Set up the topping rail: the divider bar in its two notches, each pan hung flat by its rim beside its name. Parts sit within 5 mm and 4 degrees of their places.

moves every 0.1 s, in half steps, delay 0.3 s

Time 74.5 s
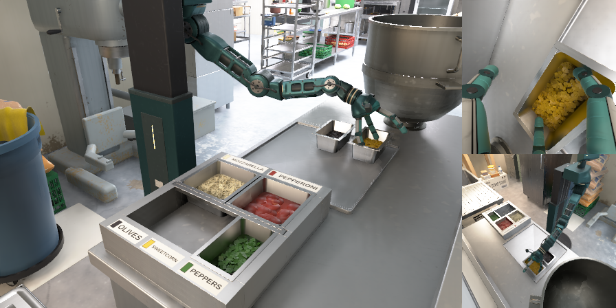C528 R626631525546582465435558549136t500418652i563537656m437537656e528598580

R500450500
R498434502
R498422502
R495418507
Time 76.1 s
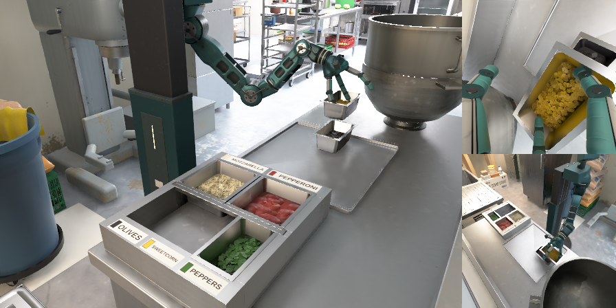C528 R606605559547581466435558548136t500417652i563537656m436537656e521613596

hold
hold
R498496502
B498500500
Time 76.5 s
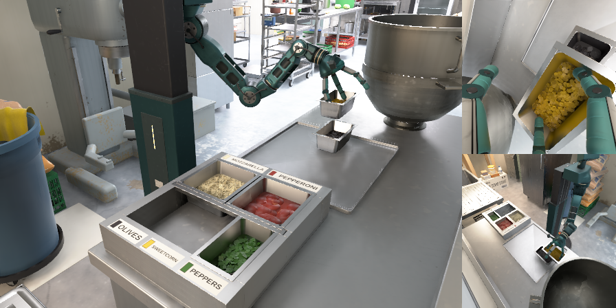C528 R604605562547582466434558549136t500417652i563537656m436537656e519615599

B492500500
B485500500
B480500500
R495496495502500500500 B474500500
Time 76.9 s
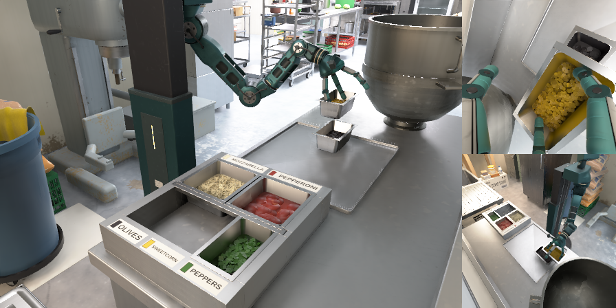C528 R604605562546582466434558549136t500417652i563537656m436537656e519615598

B468500500
B463500500
B458500499
B454500499
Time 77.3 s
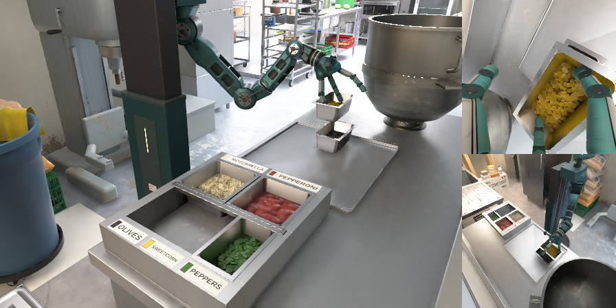C528 R598605554546582466434557549136t500417652i563537656m436537656e514615592

B449500499
B445500500
B441500500
B438500500
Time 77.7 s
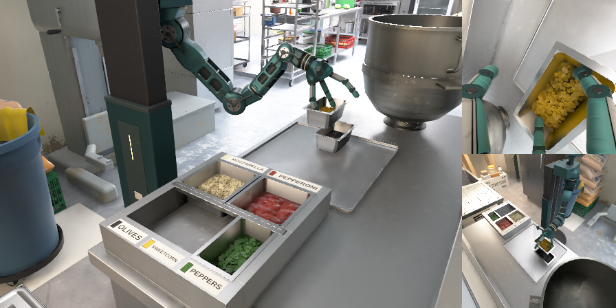C528 R587605538546582466434557549136t500417652i563537656m436537656e504615577

B435500499
B432500499
B431500499
B429500499
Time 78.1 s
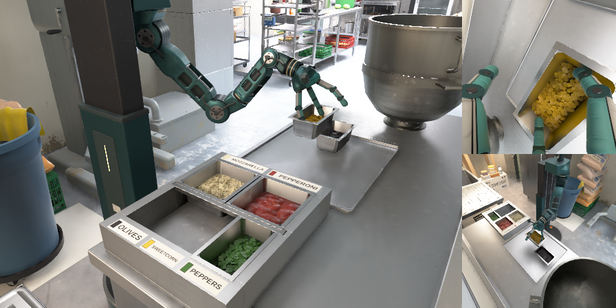C528 R571605517546582466434557549136t500417652i563537656m436537656e489615556

B428500500
B427500500
B427500499
B427500499
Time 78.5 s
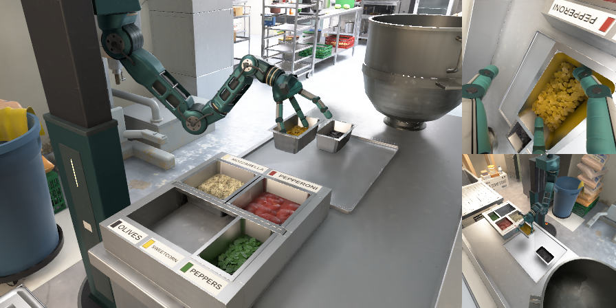C528 R553605491546582466434557549136t500417652i563537656m436537656e471615531

B428500499
B431500500
B432500500
B434500500
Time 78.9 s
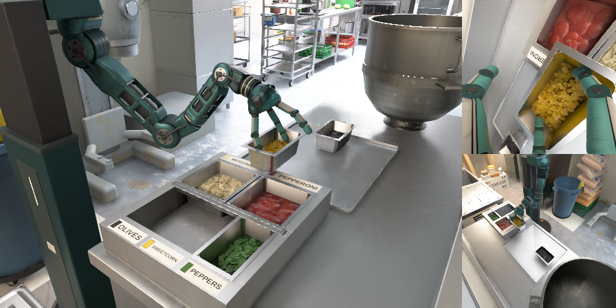C528 R533605465546582466435557549136t500417652i563537656m436537656e451615505

B437500499
B440500499
B443500499
B448500500
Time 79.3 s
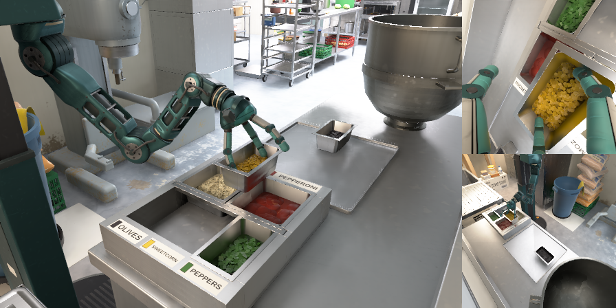C528 R516605441546582466435557549136t500417652i563537656m436537656e433615481

B452500500
B457500500
B462500499
B468500499
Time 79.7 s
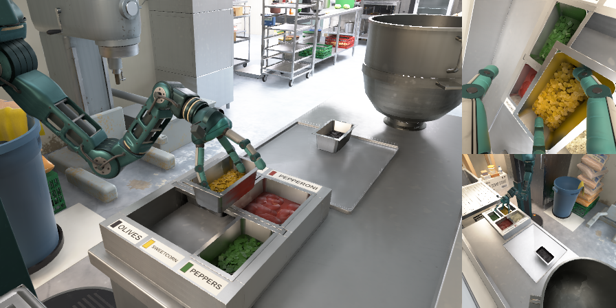C528 R501605421546582466435557549136t500417652i563537656m436537656e418615460

B473500500
B478500500
B484500500
B490500500
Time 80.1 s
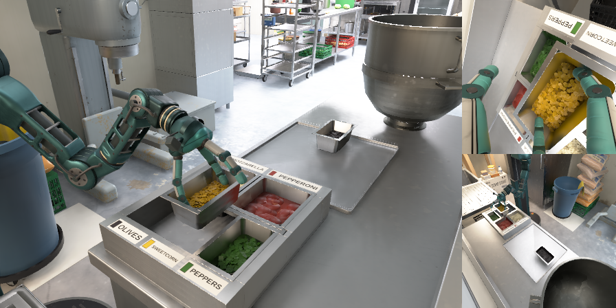C528 R491605408546582466435557550136t500417652i563537656m436537656e408615447

hold
hold
hold
hold
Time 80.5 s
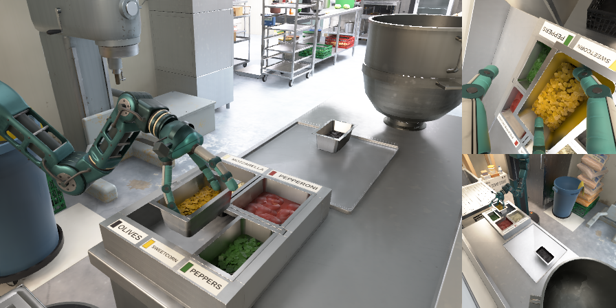C528 R487605403546582466435557550136t500417652i563537656m436537656e404615441

hold
hold
hold
hold
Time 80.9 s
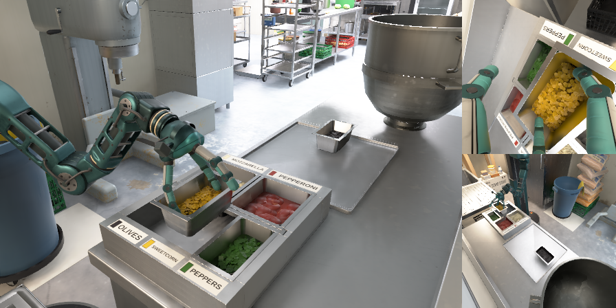C528 R488605403546582466435557550136t500417652i563537656m436537656e404615441

R498510502
R494522501
R494536499
R496546499
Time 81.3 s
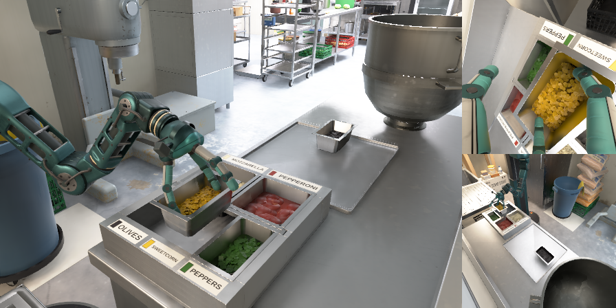C528 R488605403546582466435557550136t500417652i563537656m436537656e404615441

R498552500
R500552502
R498544500
R498534502
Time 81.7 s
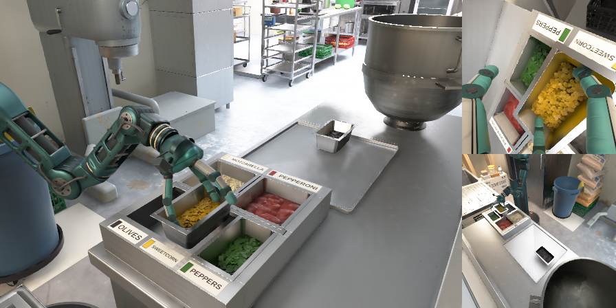C528 R487615403546582466435557550136t500417652i563537656m436537656e399618441

R498524500
R498518502
R498512500
R500506500
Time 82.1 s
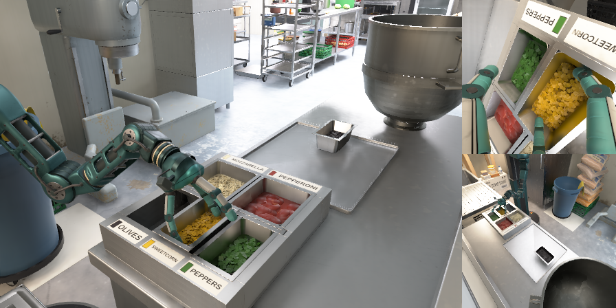C528 R487624403546582466435557550136t500417652i563537656m436537656e394622442

R500504502
hold
hold
Rt500509500i504502496m496502496
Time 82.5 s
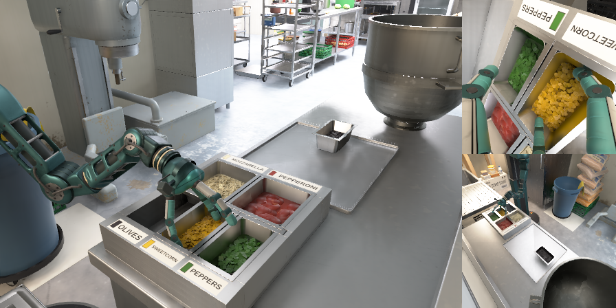C528 R487626403546582465435558549136t500417652i563536656m436537656e393623442

R500498500t500515500i499500496m501499496
R500488500500502500500t500514500i498499497m502499497
R500472500t500510499i494497498m506496498
R501458504t500507500i492495499m509495499
R508448511t500505500i492495500
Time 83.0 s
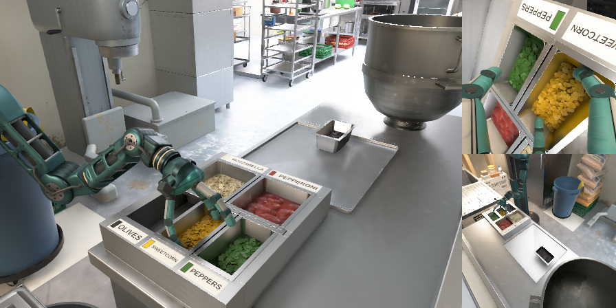C528 R487626403546582466434557549130t500426653i563536654m437536654e393623442

R531456533t500504500i496498500
R552474554t500498501i495497501m505497501
R566490571t500510501i481489499m519489500
R573500578t500499500i499500500m501500500
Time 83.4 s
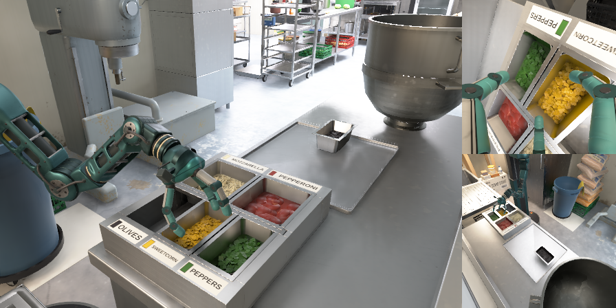C528 R488618404546582465435557550110t500437652i555532652m445532652e398620442

R575506578t500506500i495497500m505497500
R571506576t500497499i509505500m490506500
R563504568
R552504556m494503500
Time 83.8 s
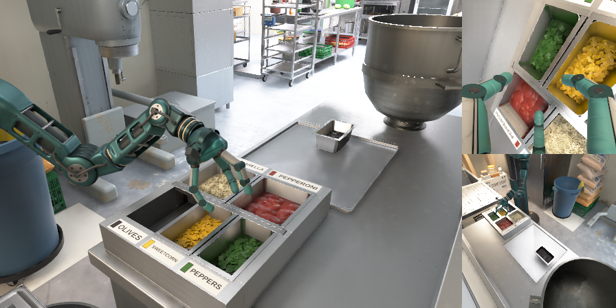C528 R502615419545582465435557550088t500443653i543525653m457525653e407612449

R538504542
R526502528i502501500
R512500512
R503498505
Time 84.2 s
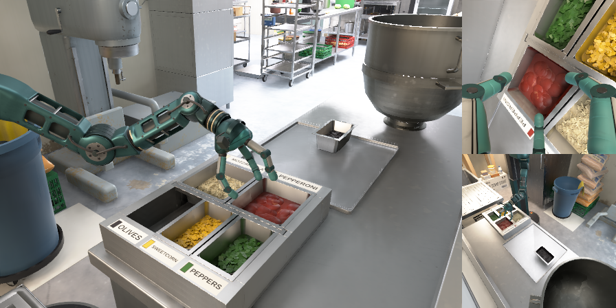C528 R516616433545582465435557550103t500440652i551529653m448530653e416601457

hold
R500500500500498500500
hold
hold
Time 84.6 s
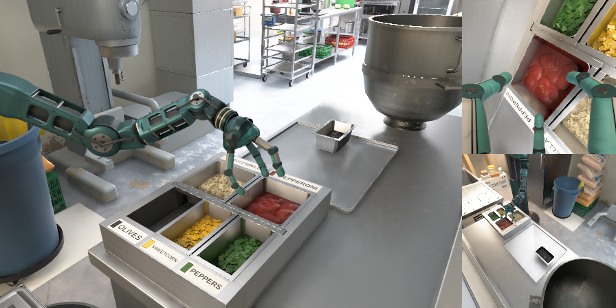C528 R519616437545582465435557550104t500440652i553530653m448530653e418598459

hold
hold
hold
R498500498
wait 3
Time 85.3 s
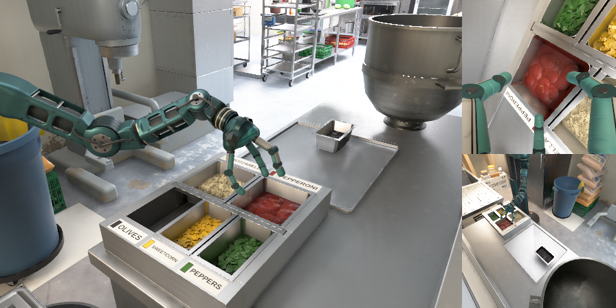C528 R519616437546582465435557549104t500440652i553530653m448530653e418598459

B502500500
B507500500
B515500500
B523500500
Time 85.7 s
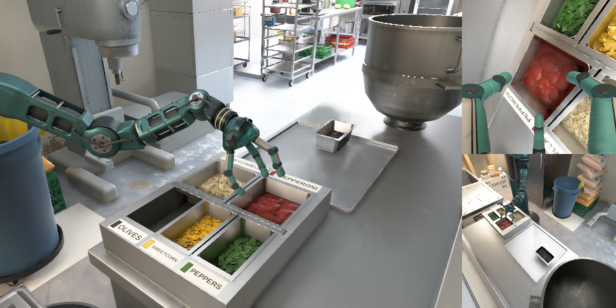C528 R519617437546582465435557549104t500440652i553530653m448530653e418598459

B531500500
B538500500
B544500500
B550500500
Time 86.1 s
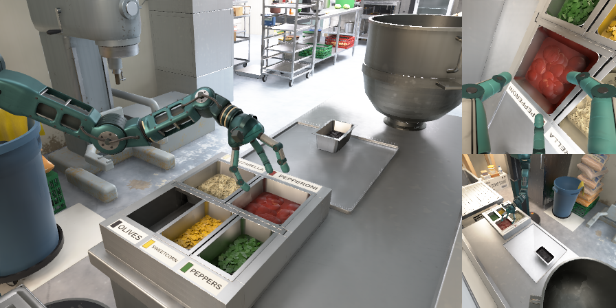C528 R523616443546582466435557549104t500440652i553530653m448530653e422598464

B555500500
B560500500
B564500500
B567500500
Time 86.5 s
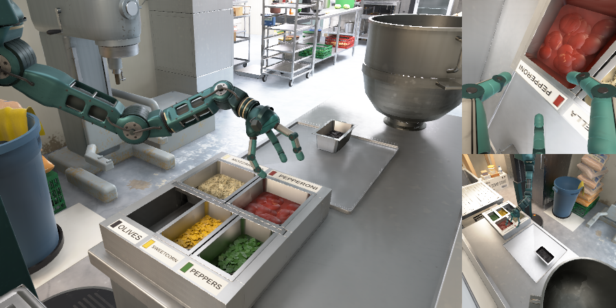C528 R536616459546582466435557549104t500440652i553530653m448530653e433598479

B569500500
B571500500
B570500500
B569500500
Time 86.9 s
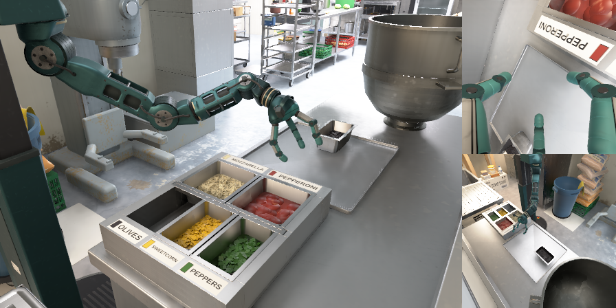C528 R553617482546582465435557549104t500440652i553530653m448530653e450598501

B568500500
B566500500
B563500500
B558500500
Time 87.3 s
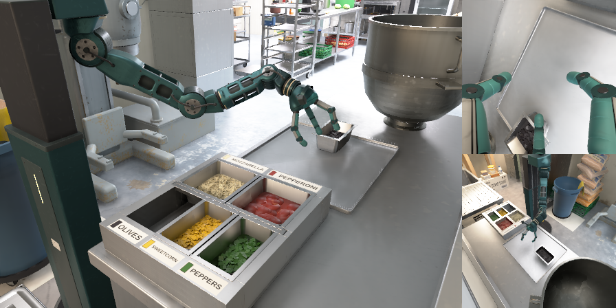C528 R572617507546582465435557549104t500440652i553530653m448530653e468598526

B553500500
B548500500
B542500500
B535500500
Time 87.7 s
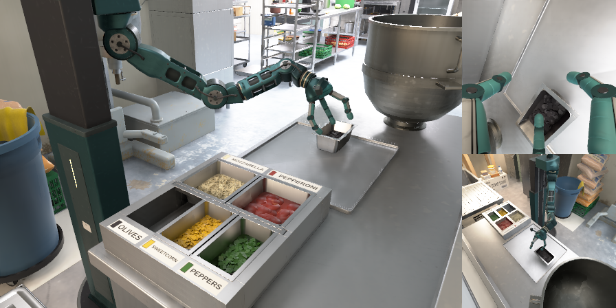C528 R588617529546582465435557549104t500440652i553530653m448530653e485598548

B527500500
B519500500
B511500500
hold
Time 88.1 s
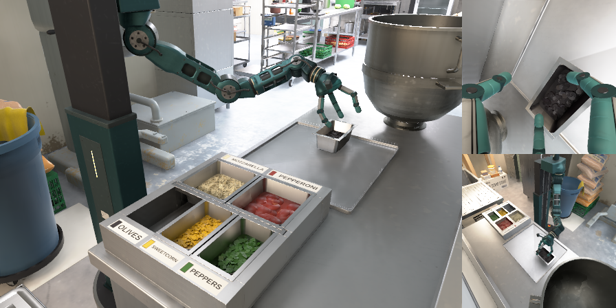C528 R598617543546582465435557549104t500440652i553530653m448530653e496598563

hold
hold
hold
hold
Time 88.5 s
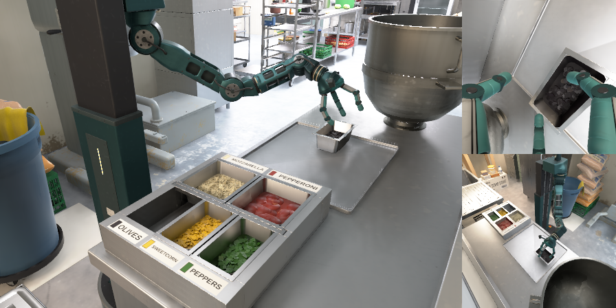C528 R601617546546582465435557549104t500440652i553530653m448530653e500598568

R500514498
R497526495
R497524495
R498514498
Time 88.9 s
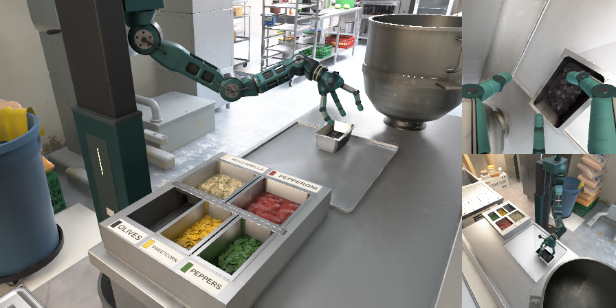C528 R601617546546582465435557549104t500440652i553530653m448530653e500598568

R500506498
hold
hold
hold
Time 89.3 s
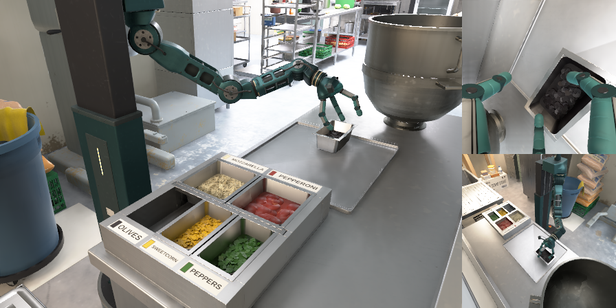C528 R600621545546582465435557549104t500440652i553530653m448530653e498600567

R498518502t500494500i505503500m495503500
R498536502t500488500i510506500m490506500
R500544500t500487500i514508499m486508499
R500540500t500483500i515509499m484509499
R498530500t500489501i512507500m488507500
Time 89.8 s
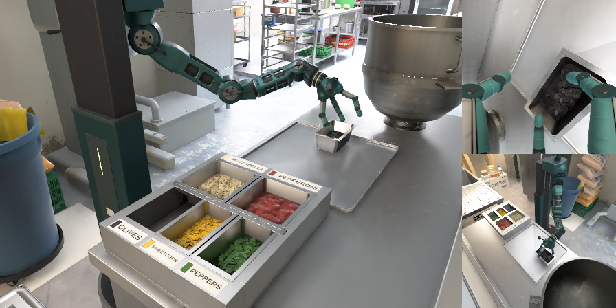C528 R600623545546582465435557549106t500439652i553531653m447531653e498600567

R500520500t500493500i510506499m490506499
R500516500t500495499i512507497m488507497
Rt500497499i514508495m486508495
Ri515509494m484509494
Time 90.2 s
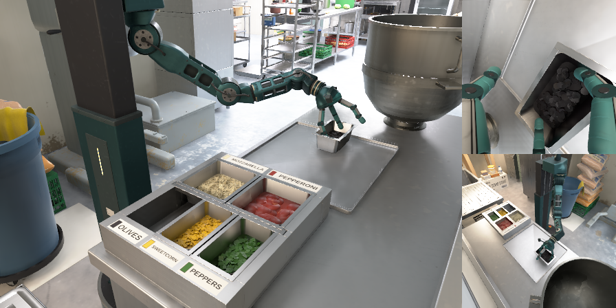C528 R600630545546582465435558549135t500419653i564537655m436537655e497602567

Ri517510493m482510493
Ri519511492m480512492
Ri521512490m478513490
Ri522513489m477513488
Ri524514488m475514487
Ri526515486m473515485
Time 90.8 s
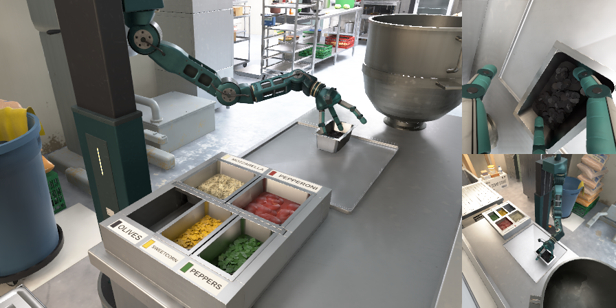C528 R600631545546582466435557549138t500415652i564537657m437537657e497602567

Ri527516485m471516484
Rt500504501i528516485m471517484
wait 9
R500506500
R500500500
R500488500
R500474500
R500454500
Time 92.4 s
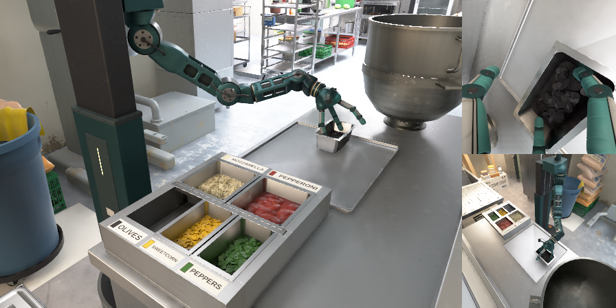C528 R600631545546582466435557549135t500419653i564537656m437537656e497602567

R498440500
R496428499
R494420499
R472424496
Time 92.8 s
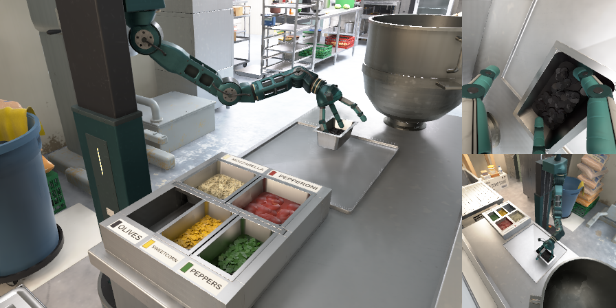C528 R600626545546582465435557549135t500419653i564537656m437537656e497601567

R445438490
R421456484
R410474482
R406490482
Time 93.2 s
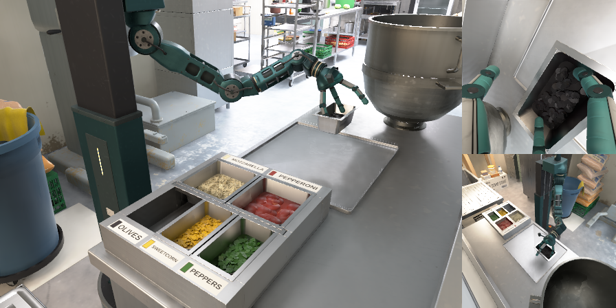C528 R598611544546582465435558549135t500419653i564537656m437537656e499599567

R406496482
R406500482
R408504482502498502500
R418504483
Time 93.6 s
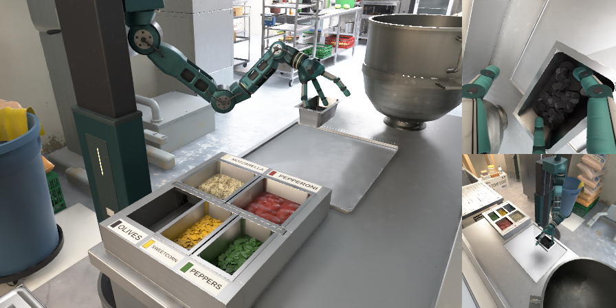C528 R579604541546582466435558549135t500419653i564537656m437537656e490610565

R429502485
R449502490
R465502493
R483500495500502500500
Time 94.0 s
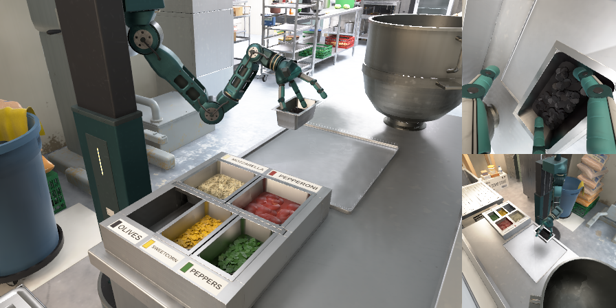C528 R560605537547582466434557548135t500419653i564537656m437537656e480619563

hold
hold
hold
B498500500
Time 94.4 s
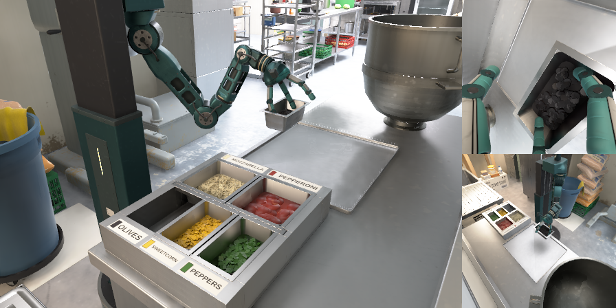C528 R552605535547582466434557549135t500419653i564537656m437537656e476623562

B493500500
B486500500
B478500500
B470500500
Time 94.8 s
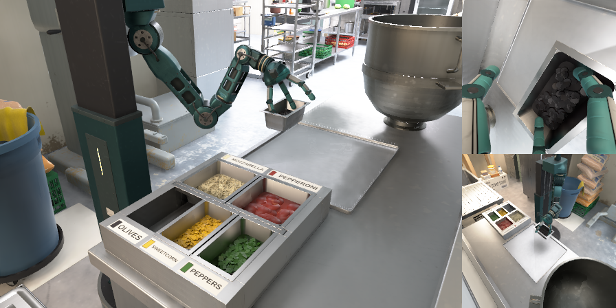C528 R552605535546582466434557549135t500419653i564537656m437537656e476623562

B464500500
B458500500
B451500500
B446500499
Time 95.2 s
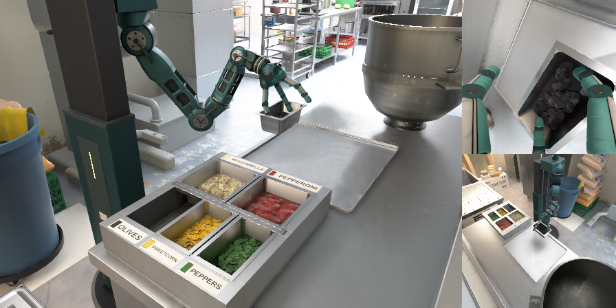C528 R546605528546582466434557549135t500419653i564537656m437537656e470623554

B441500499
B437500500
B434500500
B432500500
